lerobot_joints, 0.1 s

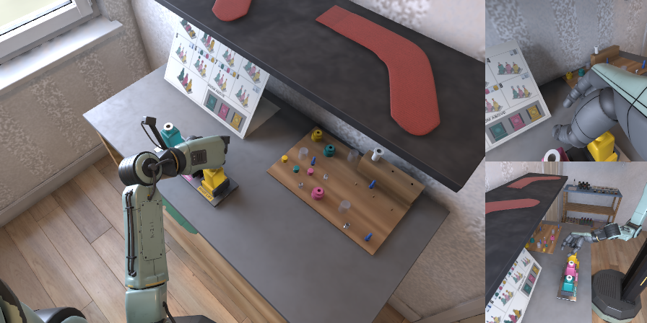R joints -62 3 113 -43 -76 106, 464 421 161, 41 60 -68, 84 -54 3, 24, tips 20 26 149, 20 85 150, 8 54 85, -13 48 78. Torso joints 694. Base. Camera 237 -91 888, 30 46 -83, 83 -56 -1
{"j1.pos": -62.0, "j2.pos": 3.0, "j3.pos": 113.0, "j4.pos": -43.3, "j5.pos": -75.7, "j6.pos": 105.7, "grip.pos": 21, "thumb_x.pos": 19.9, "thumb_y.pos": 26.4, "thumb_z.pos": 148.6, "index_x.pos": 19.9, "index_y.pos": 85.3, "index_z.pos": 150.4, "middle_x.pos": 8.3, "middle_y.pos": 54.1, "middle_z.pos": 84.8, "ring_x.pos": -13.3, "ring_y.pos": 48.5, "ring_z.pos": 78.1, "t1.pos": 694.1, "forward.pos": 0.0, "left.pos": 0.0, "turn_left.pos": 0.0}

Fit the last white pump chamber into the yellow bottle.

{"j1.pos": -54.7, "j2.pos": 2.5, "j3.pos": 113.3, "j4.pos": -40.1, "j5.pos": -72.0, "j6.pos": 102.4, "grip.pos": 21, "thumb_x.pos": 19.9, "thumb_y.pos": 26.8, "thumb_z.pos": 148.6, "index_x.pos": 20.3, "index_y.pos": 84.9, "index_z.pos": 150.4, "middle_x.pos": 8.3, "middle_y.pos": 54.0, "middle_z.pos": 86.8, "ring_x.pos": -13.3, "ring_y.pos": 48.3, "ring_z.pos": 78.3, "t1.pos": 694.1, "forward.pos": 0.0, "left.pos": 0.0, "turn_left.pos": 0.0}
